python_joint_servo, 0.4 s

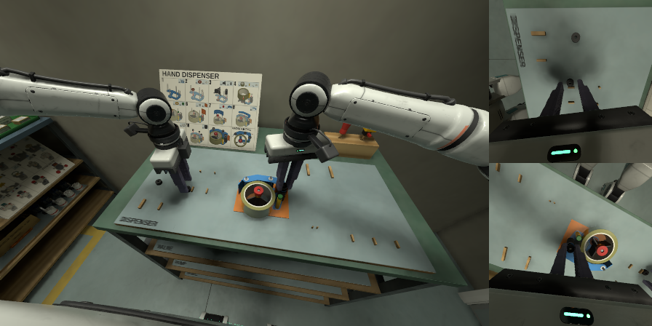R joints 90 24 -85 97 91 -94 -123, 447 -65 93, 1 0 -100, -28 96 0, 18. L joints 116 46 -126 107 103 -70 150, 444 240 51, -1 0 -100, 99 13 -1, 36. Torso joints 349. Base. Head 8 45. Camera 150 10 470, 70 9 -71, 13 -99 0
right.servo_j([1.578, 0.411, -1.492, 1.695, 1.583, -1.648, -2.140])
right.gripper.move(0.018)
left.servo_j([2.018, 0.808, -2.194, 1.866, 1.798, -1.218, 2.618])
left.gripper.move(0.036)
torso.move(0.349)
base.move(0.000, 0.000, 0.000)
head.move(0.131, 0.793)

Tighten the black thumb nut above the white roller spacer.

right.servo_j([1.614, 0.410, -1.511, 1.692, 1.613, -1.641, -1.312])
right.gripper.move(0.009)
left.servo_j([2.033, 0.811, -2.188, 1.868, 1.810, -1.234, 2.615])
torso.move(0.341)
